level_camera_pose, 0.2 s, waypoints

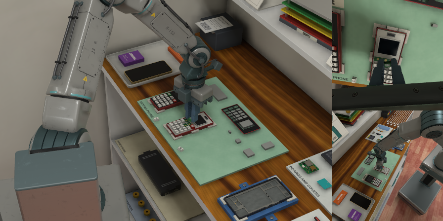R 76 1045 1241, 0 100 0, 69 0 -73, 13. Base. Camera 1094, 0 64 77, 100 0 0
R519761560500600500569500427013 B500500500

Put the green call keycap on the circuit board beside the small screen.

R516762564500600500549500413010
